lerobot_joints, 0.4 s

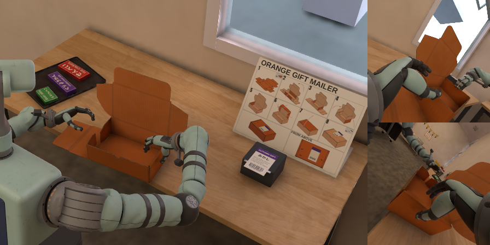R joints 56 40 -39 70 133 -83 -47, 549 -114 79, -1 30 -95, -3 95 30, 51, tips 12 8 105, 18 72 105, 3 72 106. L joints 18 32 -10 90 135 -47 3, 517 159 105, -1 -100 -10, -98 3 -19, 49, tips 12 -8 105, 18 -70 105, 3 -69 105. Torso joints 234. Base. Camera -511 -821 1323, 66 38 -65, 54 -84 6
{"right_j1.pos": 56.1, "right_j2.pos": 40.4, "right_j3.pos": -38.5, "right_j4.pos": 70.4, "right_j5.pos": 132.6, "right_j6.pos": -83.1, "right_j7.pos": -46.9, "right_grip.pos": 64, "right_thumb_x.pos": 12.3, "right_thumb_y.pos": 8.1, "right_thumb_z.pos": 105.2, "right_index_x.pos": 18.3, "right_index_y.pos": 72.3, "right_index_z.pos": 105.5, "right_middle_x.pos": 3.3, "right_middle_y.pos": 71.7, "right_middle_z.pos": 105.5, "left_j1.pos": 18.1, "left_j2.pos": 32.2, "left_j3.pos": -10.1, "left_j4.pos": 89.6, "left_j5.pos": 134.8, "left_j6.pos": -47.2, "left_j7.pos": 3.1, "left_grip.pos": 61, "left_thumb_x.pos": 12.5, "left_thumb_y.pos": -8.4, "left_thumb_z.pos": 104.6, "left_index_x.pos": 17.9, "left_index_y.pos": -70.2, "left_index_z.pos": 105.3, "left_middle_x.pos": 3.2, "left_middle_y.pos": -69.5, "left_middle_z.pos": 105.4, "t1.pos": 233.7, "forward.pos": 0.0, "left.pos": 0.0, "turn_left.pos": 0.0}

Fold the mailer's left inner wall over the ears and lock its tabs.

{"right_j1.pos": 60.7, "right_j2.pos": 42.3, "right_j3.pos": -45.4, "right_j4.pos": 81.9, "right_j5.pos": 115.1, "right_j6.pos": -70.0, "right_j7.pos": -23.6, "right_grip.pos": 100, "right_thumb_x.pos": 12.5, "right_thumb_y.pos": -10.0, "right_thumb_z.pos": 103.2, "right_index_x.pos": 17.9, "right_index_y.pos": 89.3, "right_index_z.pos": 104.6, "right_middle_x.pos": 3.3, "right_middle_y.pos": 89.6, "right_middle_z.pos": 105.5, "left_j1.pos": 18.3, "left_j2.pos": 33.5, "left_j3.pos": -6.1, "left_j4.pos": 88.3, "left_j5.pos": 135.3, "left_j6.pos": -56.5, "left_j7.pos": -7.3, "left_grip.pos": 25, "left_thumb_x.pos": 13.6, "left_thumb_y.pos": -23.1, "left_thumb_z.pos": 102.6, "left_index_x.pos": 17.4, "left_index_y.pos": -58.0, "left_index_z.pos": 104.3, "left_middle_x.pos": 3.2, "left_middle_y.pos": -62.8, "left_middle_z.pos": 104.4, "t1.pos": 233.7, "forward.pos": 0.0, "left.pos": 0.0, "turn_left.pos": 0.0}
